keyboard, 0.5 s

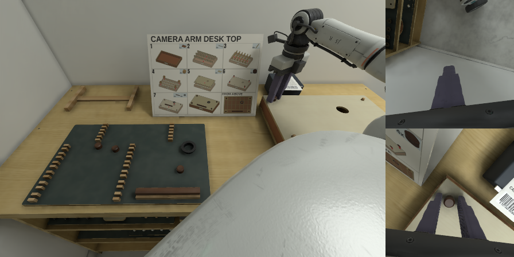R 321 393 550, 0 100 0, 86 0 50, 32. L -451 306 -129, 0 100 0, 41 0 -91, 0. Base. Head -42 46. Camera 466, 0 72 69, 100 0 0

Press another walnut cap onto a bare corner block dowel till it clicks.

R> a10 r19 s7 q1 z4
